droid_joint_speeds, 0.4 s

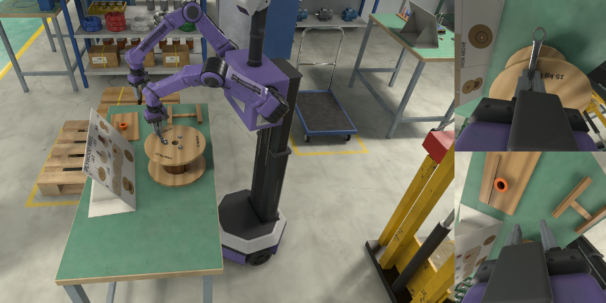R joints 148 12 1 96 3 -62 78, 529 -300 1077, 0 0 -100, -85 -53 0, 40. L joints 129 -12 37 79 -8 -65 -16, 505 -41 1026, 0 -1 -100, -99 -15 0, 13. Torso joints 827. Base. Camera 676 1214 1981, -29 -70 -66, -93 36 3

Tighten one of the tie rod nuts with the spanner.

[0.00, 0.00, 0.00, 0.00, 0.00, 0.00, 0.00, 0.57, 0.05, 0.10, 0.10, 0.20, -0.16, 0.06, -0.34, 1.00, 0.000, 0.000, 0.000, 0.000]
